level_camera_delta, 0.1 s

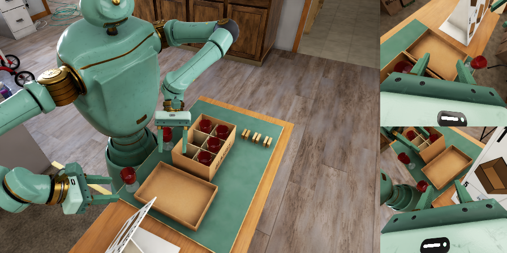R -237 572 352, 66 65 38, 50 0 -86, 53. L -82 602 511, -5 65 -76, -100 1 7, 66. Base. Camera 759, -3 70 71, 100 4 0

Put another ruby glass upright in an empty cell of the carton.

R500500500 L455505492501517500500 B500500500
